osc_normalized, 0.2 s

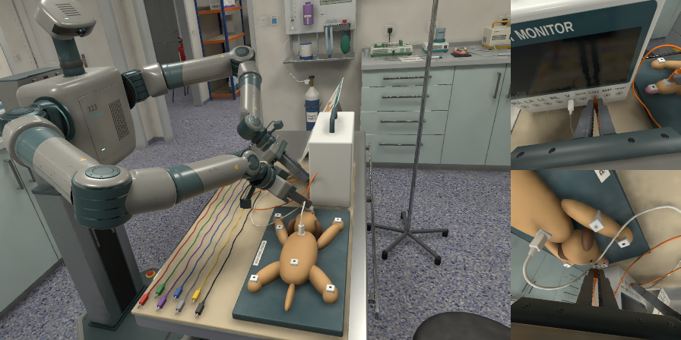R 753 -22 96, 50 50 -70, -71 70 0, 11. L 722 175 72, 70 1 -71, 0 -100 0, 11. Base. Camera 899 -872 641, -29 85 -44, 96 27 -10

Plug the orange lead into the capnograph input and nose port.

[0.003, 0.003, -0.054, 0.000, 0.000, 0.000, 1.00, 0.055, -0.006, 0.007, 0.000, 0.000, 0.000, 1.00, 0.000, 0.000, 0.000]
